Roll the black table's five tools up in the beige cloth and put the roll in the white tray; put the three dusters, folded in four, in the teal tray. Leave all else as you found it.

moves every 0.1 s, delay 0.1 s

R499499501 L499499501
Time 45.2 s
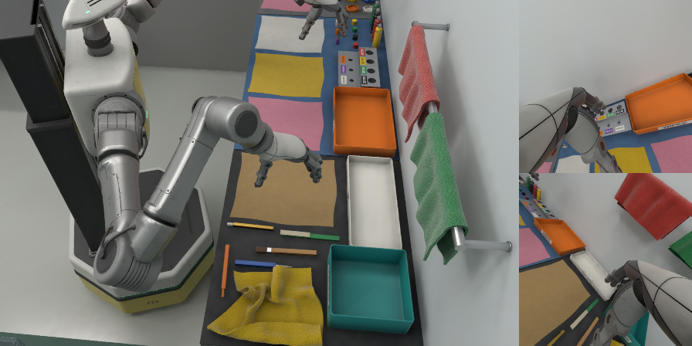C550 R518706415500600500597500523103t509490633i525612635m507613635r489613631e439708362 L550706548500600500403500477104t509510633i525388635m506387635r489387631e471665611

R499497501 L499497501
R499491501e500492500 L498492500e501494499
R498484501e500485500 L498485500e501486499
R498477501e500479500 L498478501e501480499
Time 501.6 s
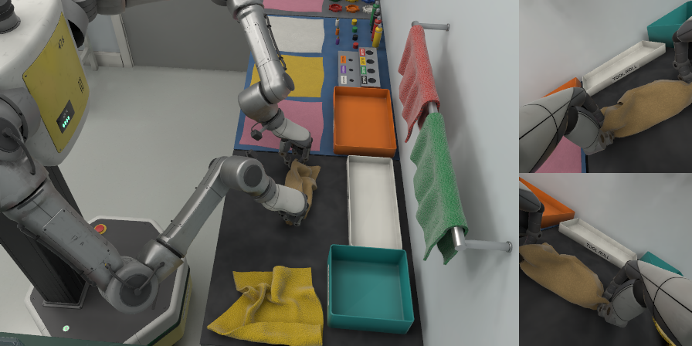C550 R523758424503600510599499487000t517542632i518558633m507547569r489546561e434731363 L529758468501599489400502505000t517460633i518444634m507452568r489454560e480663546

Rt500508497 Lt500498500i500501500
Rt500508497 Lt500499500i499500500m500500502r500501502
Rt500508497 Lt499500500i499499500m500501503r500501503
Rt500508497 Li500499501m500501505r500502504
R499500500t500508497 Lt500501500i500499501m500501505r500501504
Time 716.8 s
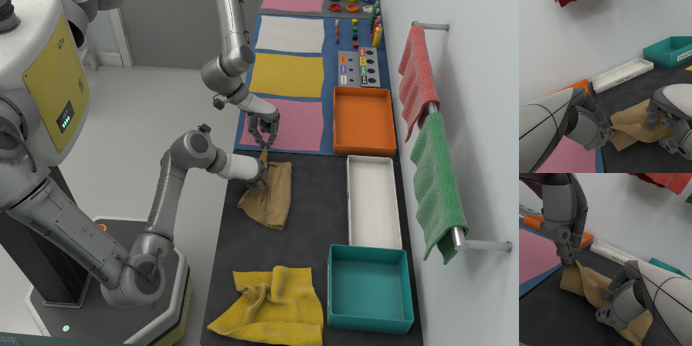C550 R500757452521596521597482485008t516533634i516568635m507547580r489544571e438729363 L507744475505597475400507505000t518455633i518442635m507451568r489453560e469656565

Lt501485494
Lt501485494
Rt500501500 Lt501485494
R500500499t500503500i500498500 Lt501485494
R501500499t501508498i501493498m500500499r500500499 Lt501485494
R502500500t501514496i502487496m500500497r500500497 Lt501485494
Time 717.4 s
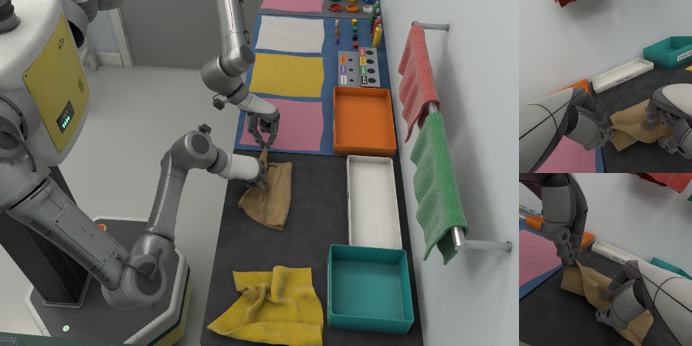C550 R500757452521595521597482485007t516534634i516568635m507547580r489544571e438729362 L507744475505597475400507505000t518455633i518442635m507451568r489453560e469656565

Rt502518494i503483494m500500496 Lt501485494
R501500500t501512496i502489496r500500497 Lt501485494
Rt500509497m500500497r500500497 Lt501485494
R500499499t500508498i501493498m500500497r500500497 Lt501485494
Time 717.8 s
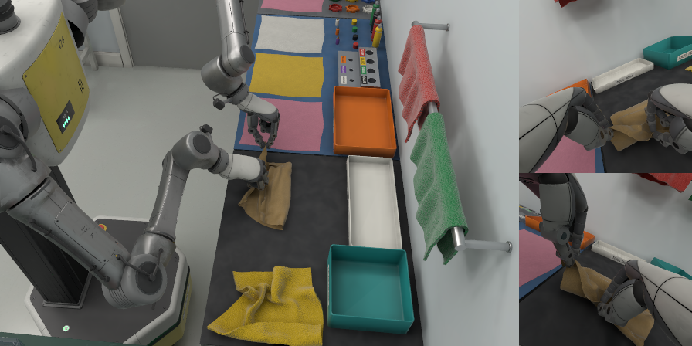C550 R501758453521595521597482485000t518543632i518558633m507547576r489544568e438729363 L507744475505597475400507505000t518455633i518442635m507451568r489453560e469656565

Rt500506498i501495498m500500497r500500497 Lt501485494
Rt500504499i501496499m500500497r500501497 Lt501485494
Rt499502500i500498500m500500497r500501497 Lt501485494
Rt499499501i499501501m500500497r500501497 Lt501485494
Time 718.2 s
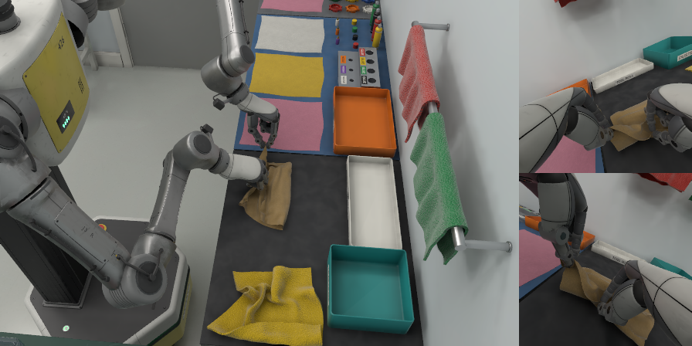C550 R502757453521595521597482485000t518544632i518559633m507547573r489544564e438728363 L507744475505597475400507505000t518455633i518442635m507451568r489453560e469656565

Rt499498501i499502501m500501498r500501499 Lt501485494
Rm500500501r500500501 Lt501485494
Rm500500503r500500503 Lt501485494
Rm500499504r500499504 Lt501485494
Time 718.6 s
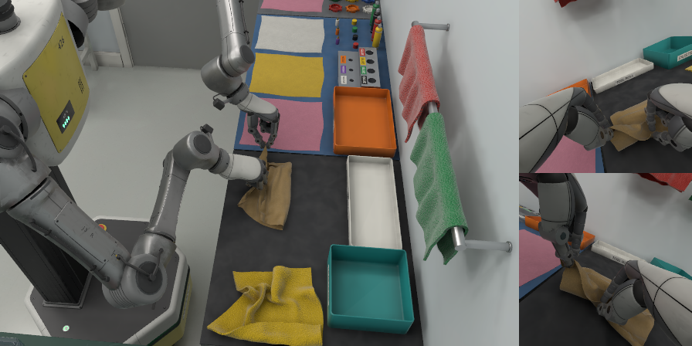C550 R502757453521595521597482485000t517542633i518560634m507548571r489545563e438728363 L507744475505597475400507505000t518455633i518442635m507451568r489453560e469656565

Rt500499500m500500502 Lt501485494
Rt499496501i499503501m500500502r500499503 Lt501485494
R498499500t498492501i499507501m500500502r500499504 Lt501485494
R497498500499501498500t498489501i499510501m500500502r500499504 Lt501485494
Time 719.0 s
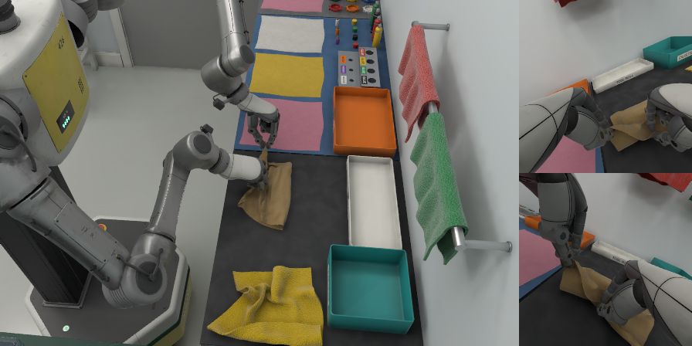C550 R502757453521595521597482485000t517540634i517562635m507547574r489544567e438729363 L507744475505597475400507505000t518455633i518442635m507451568r489453560e469656565

R497497500499502497500i499508500m500500502r500500503 Lt501485494
R496496500499503496500m500500502r500500502 Lt501485494
R496496501499503496500m500500502 Lt501485494
R495496502498503495500i500501500m500500502 Lt501485494
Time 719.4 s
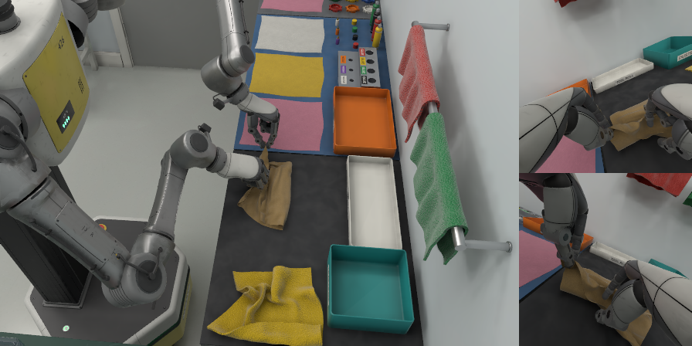C550 R501756453526595519596478482012t515530635i516571635m507547577r489543571e437730364 L507744475505597475400507505000t518455633i518442635m507451568r489453560e469656565

R495496502497503494500m499500502 Lt501485494
R494496502496505492500t500497499i500504500 Lt501485494
R494497503496506491500t499493499i500507500m500500501 Lt501485494
R494497505495507490500t499491499i500509500m500500501 Lt501485494
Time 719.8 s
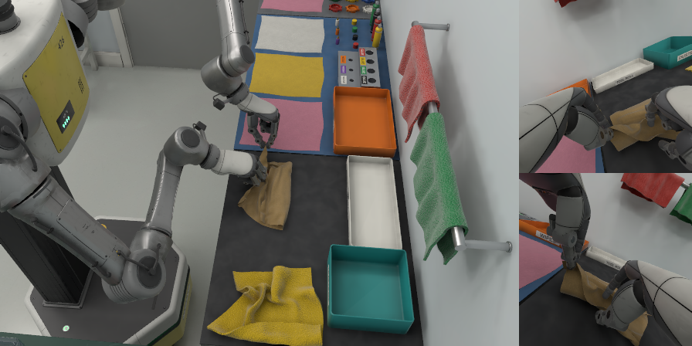C550 R499755454536592513592467477015t515529634i517573635m506547580r489543571e436732369 L507744475505597475400507505000t518455633i518442635m507451568r489453560e469656565

R494497505495508489500e501503519 Lt501485494
R494497506495507489500 Lt501485494
R495497506495506490500 Lt501485494
R497498506496505493500 Lt501485494
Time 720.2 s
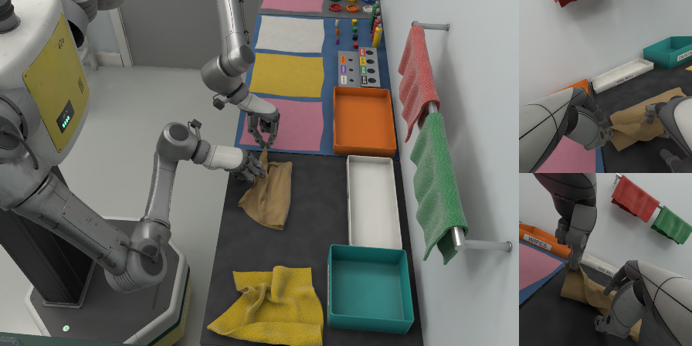C550 R498754456551586502583452471027t514521633i517581635m507547580r489543571e436733377 L507744475505597475400507505000t518455633i518442635m507451568r489453560e469656565

R499499508498503496500t500500501 Lt501485494
R501499508 Lt501485494
R502500507 Lt501485494
R502500505 Lt501485494
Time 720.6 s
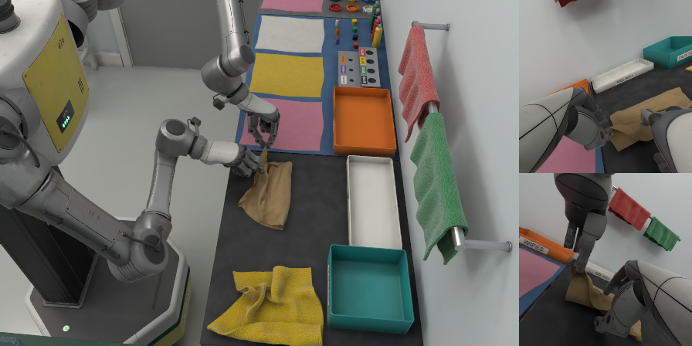C550 R498753459555583497579447470027t514520634i517581635m507547580r489543571e436734382 L507744475505597475400507505000t518455633i518442635m507451568r489453560e469656565

Lt501485494
R499499501 Lt501485494
Lt501485494
Lt501485494
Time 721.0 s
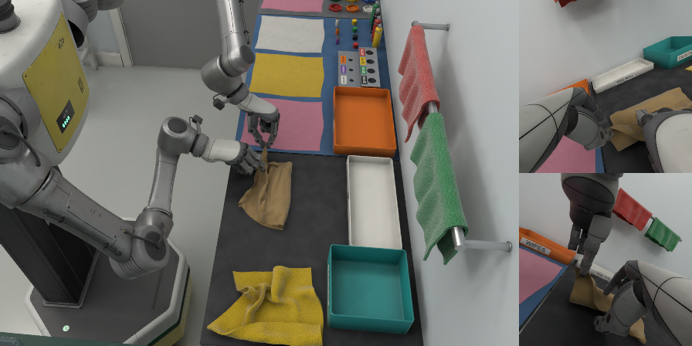C550 R498754460555584497579447470027t514521634i517581635m507547580r489543571e436734383 L507744475505597475400507505000t518455633i518442635m507451568r489453560e469656565

Lt501485494
Rt500499500i500501500 Lt501485494
Rt499495499i499505500 Lt501485494
R500499499t499492499i500508500 Lt501485494
R501499500500500499500 Lt501485494
R501498500t499496500 Lt501485494
R501498500500500499500i500501500 Lt501485494
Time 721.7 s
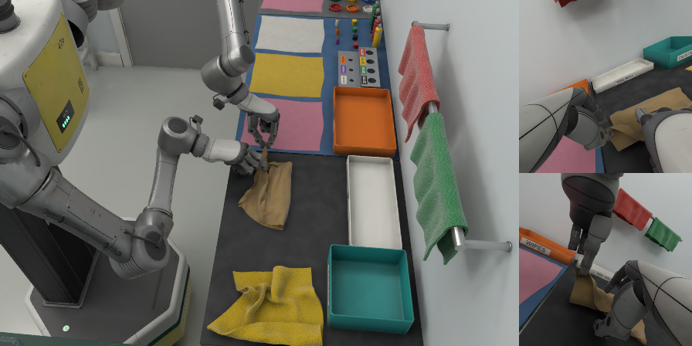C550 R499753460555583497579447470038t513514633i517588635m507547580r489543571e437734383 L507744475505597475400507505000t518455633i518442635m507451568r489453560e469656565

R502498500 Lt501485494
R502498500499500499500 Lt501485494
R502498500499500498500 Lt501485494
R502498500 Lt501485494
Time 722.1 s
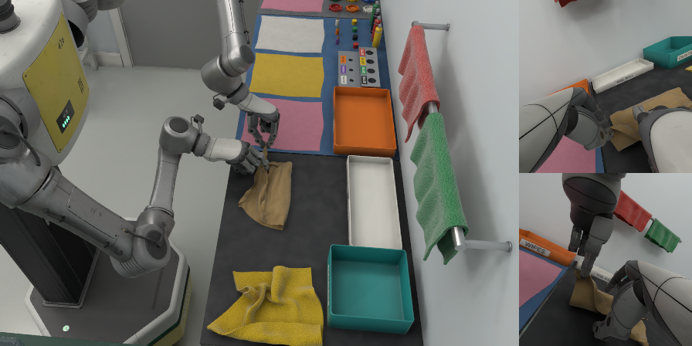C550 R500753461556583497578445470039t512512634i516589635m507547580r489543571e437733384 L507744475505597475400507505000t518455633i518442635m507451568r489453560e469656565

R503498499 Lt501485494
R505498498 Lt501485494
R506499498e506496499 Lt501485494
R507499498500500499500 Lt501485494
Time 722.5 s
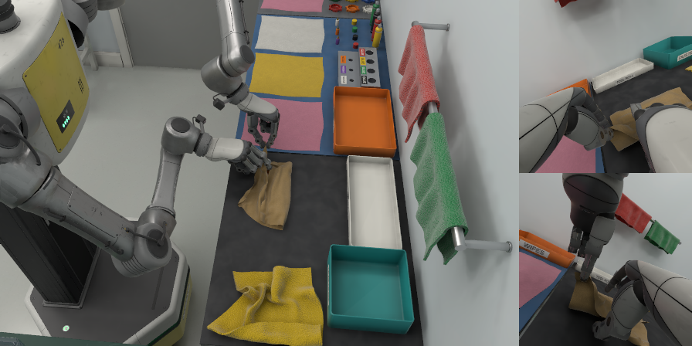C550 R502753461557582497578445470039t512512634i516589635m507547580r489543571e439732384 L507744475505597475400507505000t518455633i518442635m507451568r489453560e469656565

R508499497 Lt501485494
R508499497 Lt501485494
R508499497 Lt501485494
R508499497 Lt501485494
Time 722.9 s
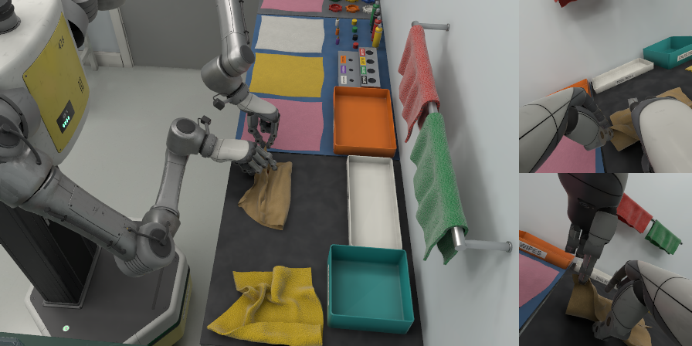C550 R506753460558582496577444470039t512512634i516589635m507547580r489543571e440731383 L507744475505597475400507505000t518455633i518442635m507451568r489453560e469656565

R507498497 Lt501485494
R504497496 Lt501485494
R501497495 Lt501485494
R500496494 Lt501485494
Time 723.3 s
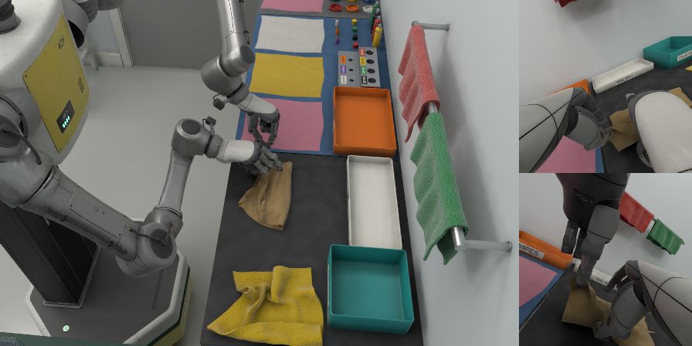C550 R509752458558582496577444470039t512512634i516589635m507547580r489543571e441731382 L507744475505597475400507505000t518455633i518442635m507451568r489453560e469656565

R499496494 Lt501485494
R499496494 Lt501485494
R499496495 Lt501485494
R499497496 Lt501485494
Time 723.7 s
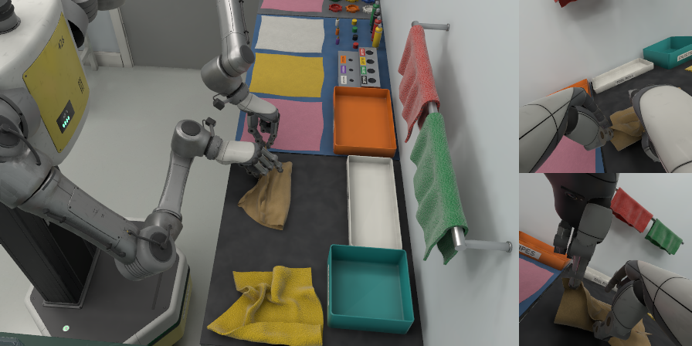C550 R509751456558582497577444470039t512512634i516589635m507547580r489543571e441731380 L507744475505597475400507505000t518455633i518442635m507451568r489453560e469656565

Lt501485494
Lt501485494
R499498499 Lt501485494
Re503497500 Lt501485494
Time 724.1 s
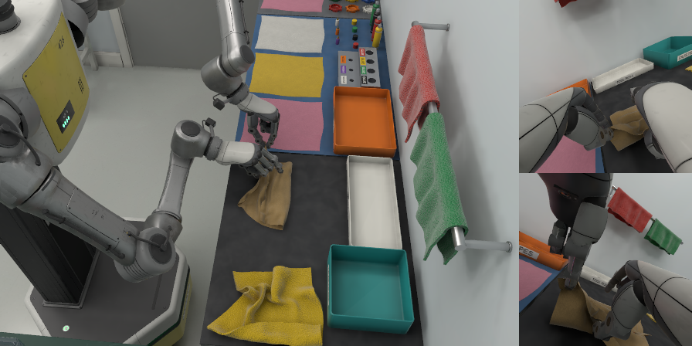C550 R509751456558582496577444470039t512512634i516589635m507547580r489543571e441731379 L507744475505597475400507505000t518455633i518442635m507451568r489453560e469656565

Lt501485494
Lt501485494
Lt501485494
Lt501485494
R498499499t500502500i500497500 Lt501485494
R497499499t500501500i500498500 Lt501485494
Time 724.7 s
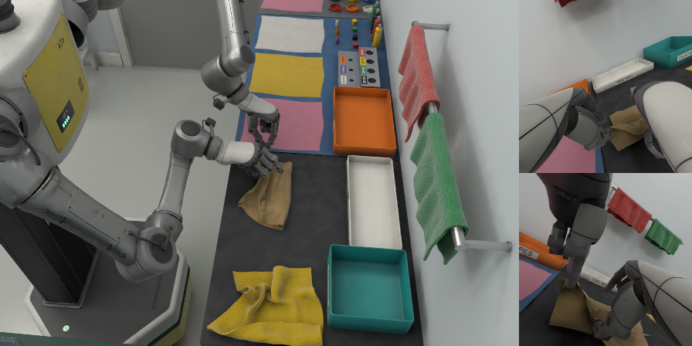C550 R509750456558582496577444470039t512512634i516589635m507547580r489543571e441730379 L507744475505597475400507505000t518455633i518442635m507451568r489453560e469656565

R494499499t500507500i500492500m500500498r500500499 Lt501485494
R490498499t500501500i500499500m501500500r500501500 Lt501485494
R486497498i500498500m500500501r500501500 Lt501485494
R484496498t500499500i500502500m500500501r500500501 Lt501485494
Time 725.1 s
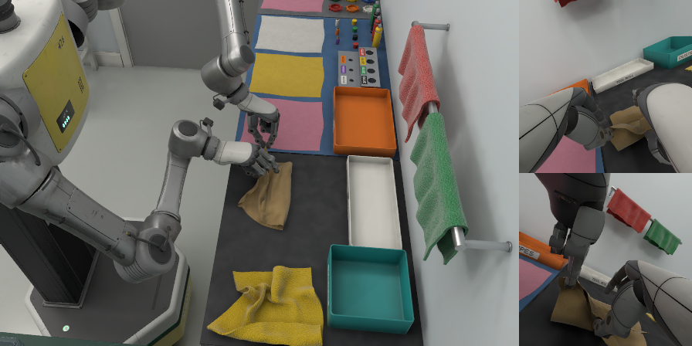C550 R506750455558582497577444470033t513516634i516584635m507547580r489544571e440731379 L507744475505597475400507505000t518455633i518442635m507451568r489453560e469656565

R483497498i500501500e496503498 Lt501485494
R483497496500500502500e497502497 Lt501485494
R484497493501500504500t500501500i500497500 Lt501485494
R486498489502500507500t501504500i500495500 Lt501485494
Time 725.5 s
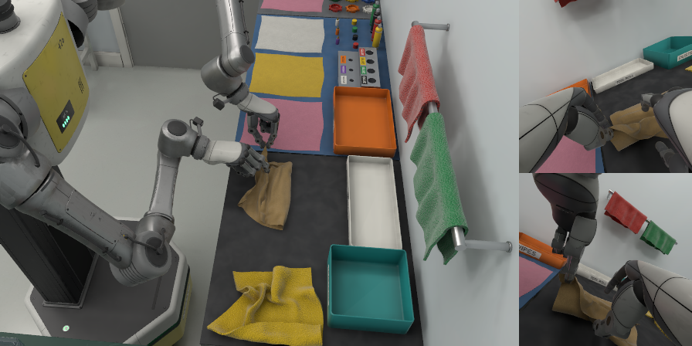C550 R499749454556583497578445470034t513516634i516585635m507547580r489543572e437733377 L507744475505597475400507505000t518455633i518442635m507451568r489453560e469656565

R488498486503500509500 Lt501485494
R489498484503500511500t501504500i500495500 Lt501485494
R489498483503500511500t501503500 Lt501485494
R490500483504500511500e494501485 Lt501485494
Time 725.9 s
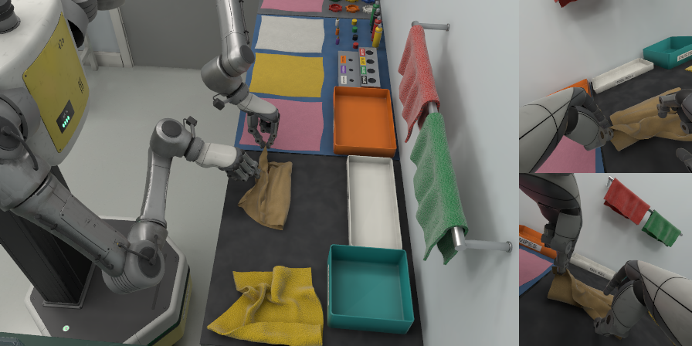C550 R494749449544590501585458469027t514520634i517579635m507547580r489543572e433734371 L507744475505597475400507505000t518455633i518442635m507451568r489453560e469656565

R491501483503500511500t501505500i500496500 Lt501485494
R493502484503500511500i500495500 Lt501485494
R495504485503500510500 Lt501485494
R496506486502499509500t501503500i500497500 Lt501485494
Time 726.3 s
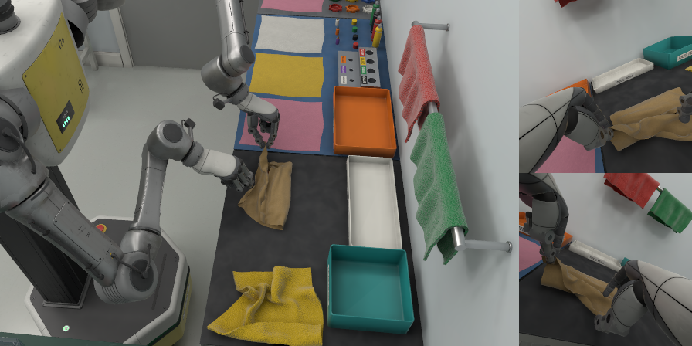C550 R490750442529595506591474467020t514524634i517575635m507547580r489543572e430735366 L507744475505597475400507505000t518455633i518442635m507451568r489453560e469656565

R497506487502499509500t500503500 Lt501485494
R497505488502500508500t500503500 Lt501485494
R497504490502500506500t500501500i500498500r500500499e498498491 Lt501485494
R498502494501500504500t500506499i500492498m500500499r500500498 Lt501485494
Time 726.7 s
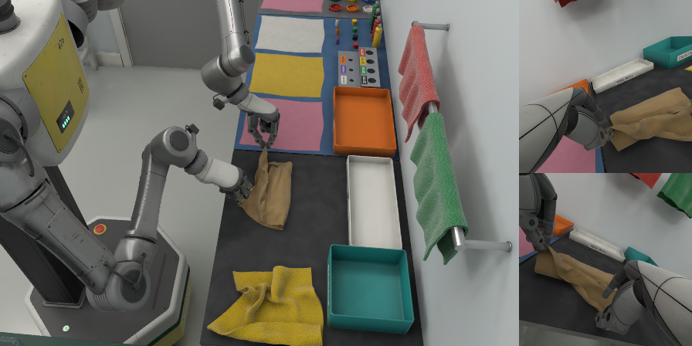C550 R488753437517598509594487467016t515527634i517573635m507547580r489543572e428735361 L507744475505597475400507505000t518455633i518442635m507451568r489453560e469656565

R499501496t500501500i499499500m499500500r500500499 Lt501485494
R499500498500500501500t500504499i500497499m500500499 Lt501485494
R499499499t500499501i500504501m500500501r500500501 Lt501485494
Lt501485494
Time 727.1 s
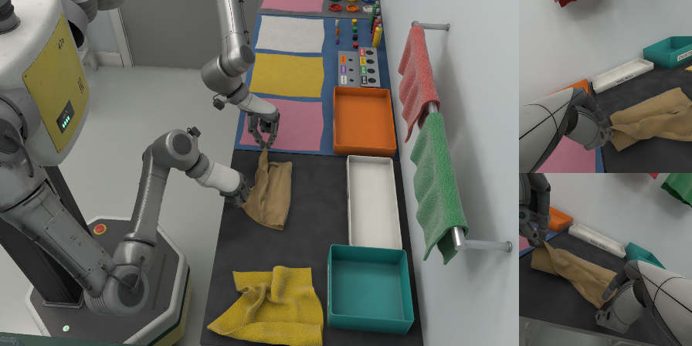C550 R488754436514599510594490467011t515530633i517569635m507547580r489543571e428734361 L507744475505597475400507505000t518455633i518442635m507451568r489453560e469656565

R499499500 Lt501485494
Ri499501500 Lt501485494
R500499502501499500500 Lt501485494
R503498505502497500500 Lt501485494
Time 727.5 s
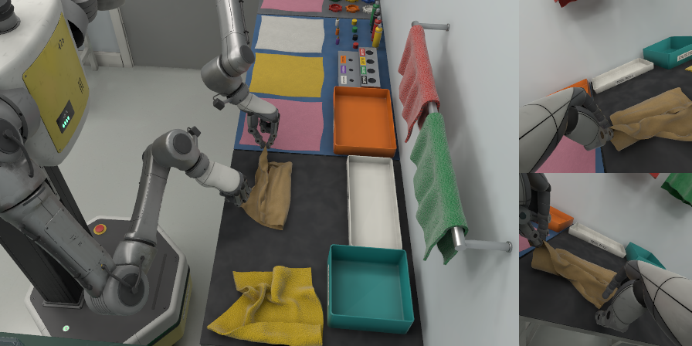C550 R488753436514599510594490467014t515529634i517572635m507547581r489543571e428734361 L507744475505597475400507505000t518455633i518442635m507451568r489453560e469656565

R506496509504494500500 Lt501485494
R508495513506492500500 Lt501485494
R509495516507491500500 Lt501485494
R510495517507491500500 Lt501485494
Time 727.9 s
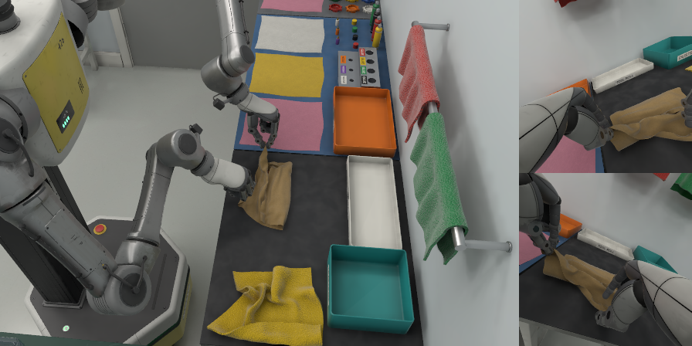C550 R491752442512598519597492477014t515529634i516572635m507547581r489543571e430733360 L507744475505597475400507505000t518455633i518442635m507451568r489453560e469656565

R510495517507491501500e509493497 Lt501485494
R509496516506492501500e509493498 Lt501485494
R507498513505495500500e507496502 Lt501485494
R505500511 Lt501485494
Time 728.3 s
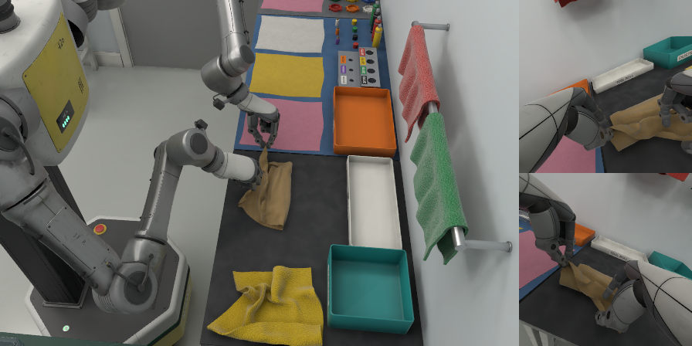C550 R495751449508596527599495487014t515529634i516572635m507547581r489543571e433731360 L507744475505597475400507505000t518455633i518442635m507451568r489453560e469656565

R504500511 Lt501485494
R503501510 Lt501485494
R503502508 Lt501485494
R502503506 Lt501485494
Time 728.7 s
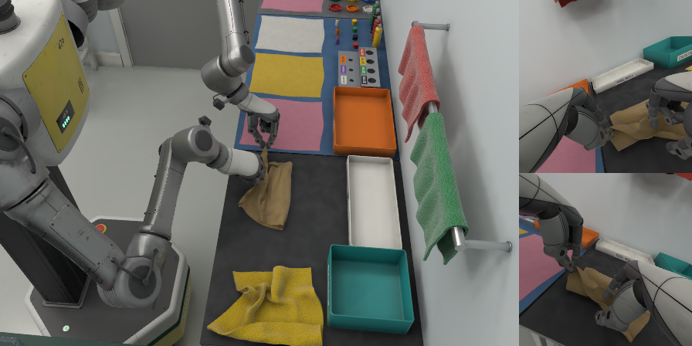C550 R497752454508596528599495487014t515529634i516572635m507547581r489543571e435731364 L507744475505597475400507505000t518455633i518442635m507451568r489453560e469656565

R500504504 Lt501485494
R499505502 Lt501485494
R498506500 Lt501485494
R498507499 Lt501485494
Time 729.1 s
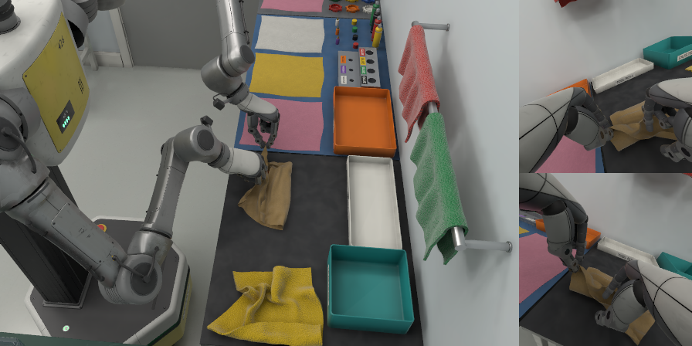C550 R498754455509596528599495487014t515529634i516572635m507547581r489543571e434732365 L507744475505597475400507505000t518455633i518442635m507451568r489453560e469656565

R498507499 Lt501485494
R498506499 Lt501485494
R498505499 Lt501485494
R498504498 Lt501485494
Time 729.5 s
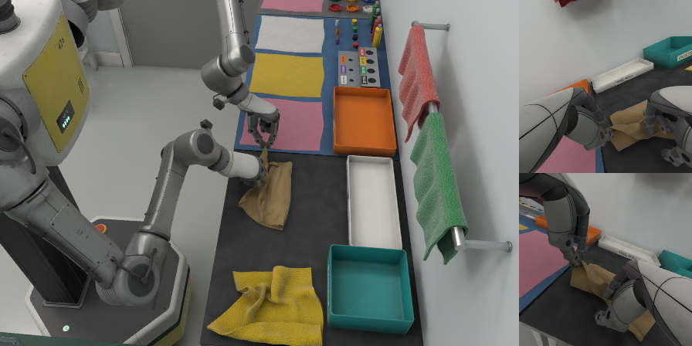C550 R497757455509596528599495487014t515529634i516572635m507547581r489543571e433733365 L507744475505597475400507505000t518455633i518442635m507451568r489453560e469656565

R497503496 Lt501485494
R496502494 Lt501485494
R496500493 Lt501485494
R496500493t500499500e500498492 Lt501485494
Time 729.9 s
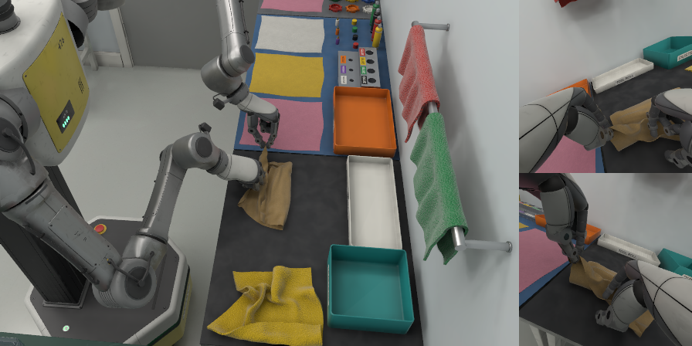C550 R496758453509596528599495487013t515530634i516572635m507547581r489543571e431733363 L507744475505597475400507505000t518455633i518442635m507451568r489453560e469656565

R496501494 Lt501485494
R496501494t500498500 Lt501485494
R495500494 Lt501485494
R495500494t499497500 Lt501485494
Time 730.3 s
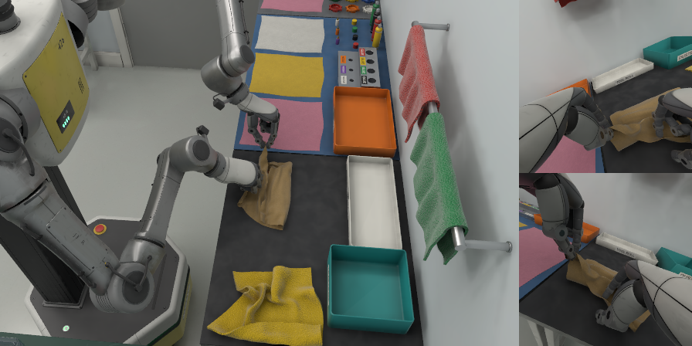C550 R495758451509595528599495487012t515531634i516572635m507547581r489543571e430733361 L507744475505597475400507505000t518455633i518442635m507451568r489453560e469656565

R495500494t499497500 Lt501485494
R495500495 Lt501485494
R495500495t499497501 Lt501485494
R496500495 Lt501485494
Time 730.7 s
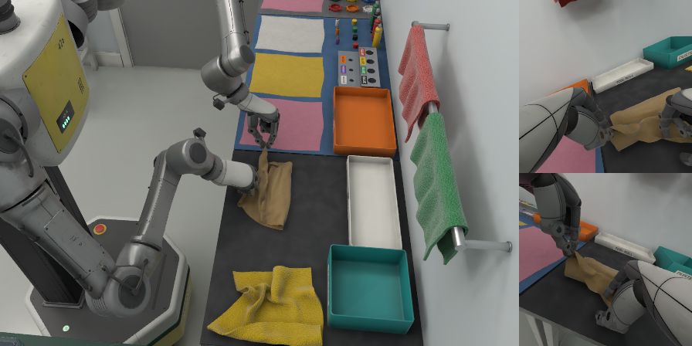C550 R493758449509595528599495487013t515530634i516572635m507547581r489543571e429733359 L507744475505597475400507505000t518455633i518442635m507451568r489453560e469656565

R496500495 Lt501485494
R496500496 Lt501485494
R497501497 Lt501485494
Rt499496501 Lt501485494
